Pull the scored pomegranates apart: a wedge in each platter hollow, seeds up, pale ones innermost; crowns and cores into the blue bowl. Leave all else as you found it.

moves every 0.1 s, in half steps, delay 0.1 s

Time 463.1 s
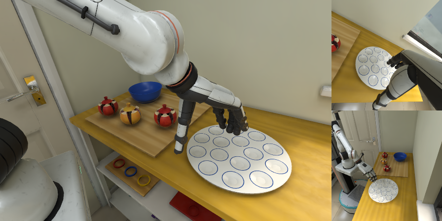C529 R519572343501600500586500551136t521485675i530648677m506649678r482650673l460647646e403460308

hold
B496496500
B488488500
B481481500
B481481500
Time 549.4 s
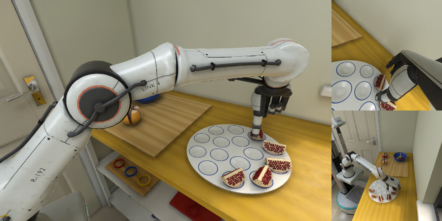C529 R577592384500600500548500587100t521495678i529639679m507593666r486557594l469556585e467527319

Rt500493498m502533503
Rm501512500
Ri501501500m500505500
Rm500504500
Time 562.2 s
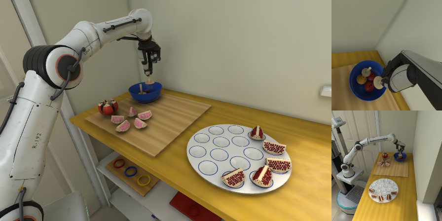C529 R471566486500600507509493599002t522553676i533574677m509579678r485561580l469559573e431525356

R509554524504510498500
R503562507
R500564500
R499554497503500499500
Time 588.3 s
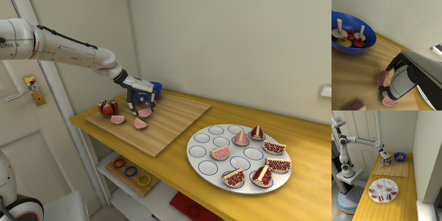C529 R466594430500600500590500543036t521526676i522606678m509562593r486558583l470558575e410500316

R548464452500508500500
R562478439500508500500m500502498r499502498l500501498
R572492431500510500500
R577498425500512500500
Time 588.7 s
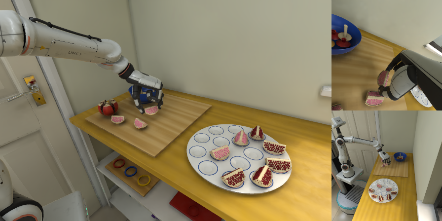C529 R477589420500600500592500538037t521526676i522606678m509564590r486560580l469559572e410499311

R575498426498512499500
R575498429498512499500
R576498427499512497500
R576498427499512497500
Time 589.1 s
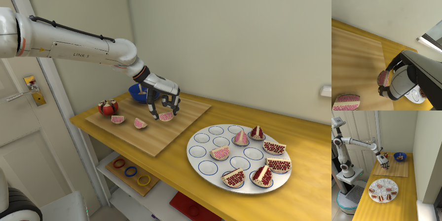C529 R496589402499600500596501529037t521526676i522606678m509564589r486560580l469560572e409499305

R575498426498512499500
R575498426498510499500
R574498428499510497500
R576498427499512497500
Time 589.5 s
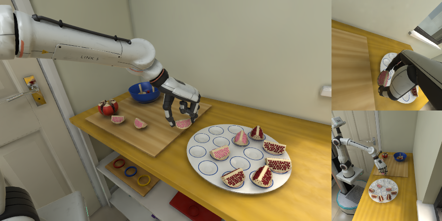C529 R513589386499600500598501521037t521526676i522606678m509564589r486560580l469560572e410499304

R575498429499512497500
R575498429499512497500t502508499r500501499
R576498427498512499500
R574500428498512499500
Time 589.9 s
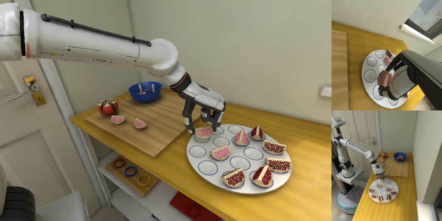C529 R529589371499600500599501513037t522527676i522606678m509564589r486561579l469560572e415499305

R575500429499512497500
R572504431499510497500
R567512435499510497500
R551526449499508497500
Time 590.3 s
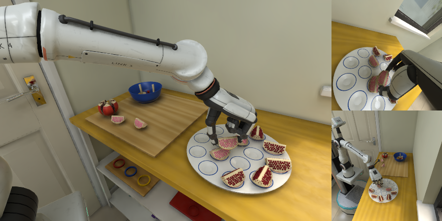C529 R545590356499600501600501505037t522527676i522606678m509564589r486561579l469560572e422500306

R538538464499506497500
R521542480
R508540491
R499528497498502499500t499507499
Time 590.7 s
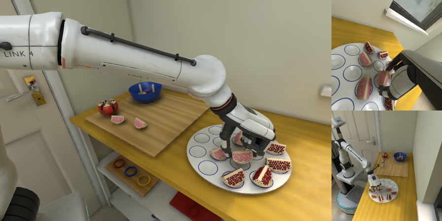C529 R551599350499600501600501502037t522527676i522606678m509564589r486561579l469560572e427502308

R498514499t500505500i500495500
R497506501t500502500i500498500
R498504499t501500500i500501500
Rt500499500
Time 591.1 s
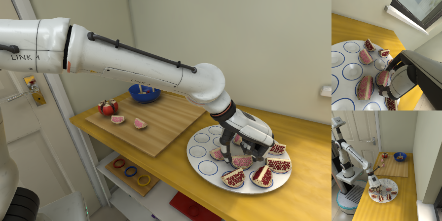C529 R551602350499600500600501501038t522526677i521607678m509564589r486561579l469560572e428502308

Rt500498500i500502500
R498498499t500497500i500502500
Rt500494500i500506500m500499502r500499502l500499502
Ri500505500m500499508
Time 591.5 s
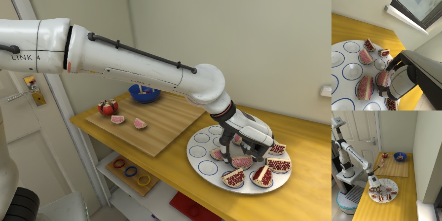C529 R551602350499600500600501501042t522523677i522610678m509564589r486561579l469560572e428502308

Rm500497511r500499507l501497507
R497500501t499499500m500499510r500499505l502496506
Rm500500507r500498509l501498507
Rm500501504r500498507l501499505
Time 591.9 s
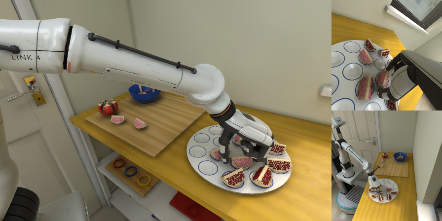C529 R551602351499600500600501501047t521519677i521614678m509562602r486558587l470555580e428502308

R498498499m500500503r500499506l500501504
Rl501500502
Rl500500502
R498492499
R498480499
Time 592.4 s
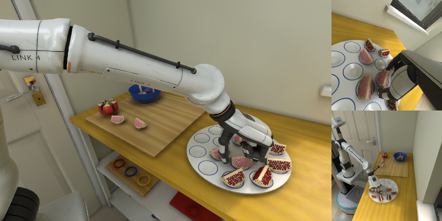C529 R551602351499600500600501501047t521519677i521614678m509562605r486557593l470555584e428502308

R495464501
R487452506l501500500
R471448518
R452456530
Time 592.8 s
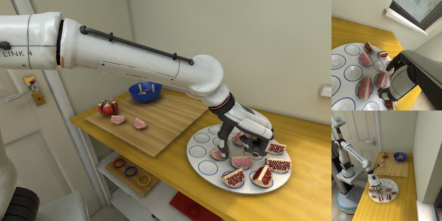C529 R549594352500600500600500501047t521519677i521614678m509562605r486557593l470555585e423501307

R433470542500502500500
R419486550
R412496557
R410500558
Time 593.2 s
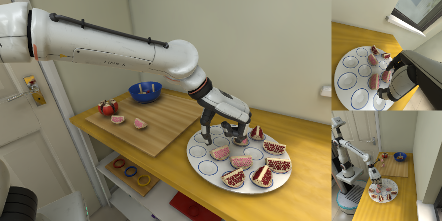C529 R533589362501600500600499500047t521519677i521614678m509562605r486557593l470555585e413499304

R410500558499502502500
R409500559
R407500561
R407500558501500503500
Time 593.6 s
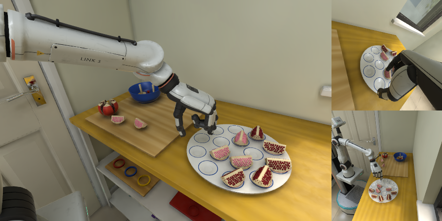C529 R514589375501600499600499499047t521519677i521614678m509562605r486557593l470555585e407499301

R410500558501502503500
R409502559
R407500561
R406500560501502503500
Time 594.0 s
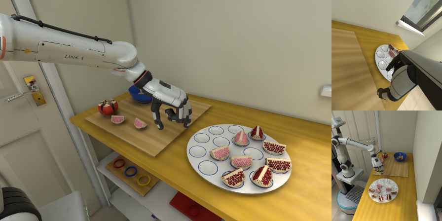C529 R494589388501600500600499498047t521519677i521614678m509562605r486557593l470555585e406498300

R409500559
R409502559
R409500559
R409500559500502504500
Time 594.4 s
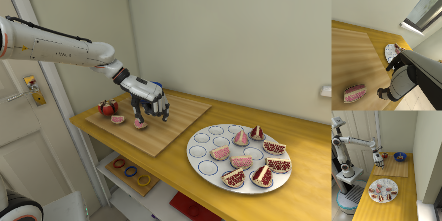C529 R476589399502600500600498496047t521519677i521614678m509562605r486557593l470555585e406499302

R409500559
R411502559
R410500561501500503500
R409500559
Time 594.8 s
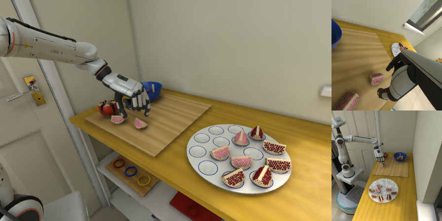C529 R454588414501600499600499495047t521519677i521614678m509562605r486557593l470555585e407500313

R413502555501500503500
R425502548
R442502538501500503500
R461500526
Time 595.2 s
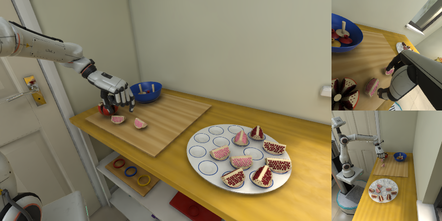C529 R437589426501600499600499494047t521519677i521614678m509562605r486557593l470555585e404502323

R478500513
hold
hold
hold
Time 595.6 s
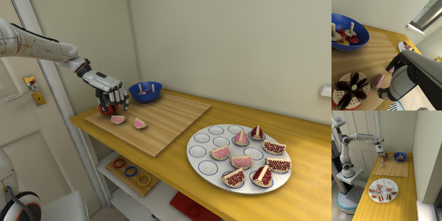C529 R432589428501600499600499494047t521519677i521614678m509562605r486557593l470555585e404502324

hold
hold
R503498499
hold
hold
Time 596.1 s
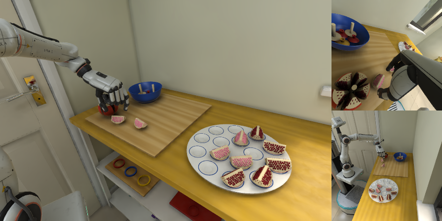C529 R433589428500600500600500494047t521519677i521614678m509562605r486557593l470555585e404502324

hold
R499510497
R500524496
R500538496
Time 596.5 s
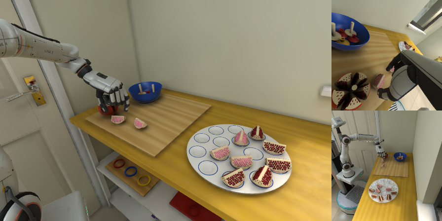C529 R433592428500600499600500494047t521519677i521614678m509562605r486557593l470555585e404502325

R501544498
R501538498
R501524498t500503500i500497500
R499512497502502501500t500509500i500492500
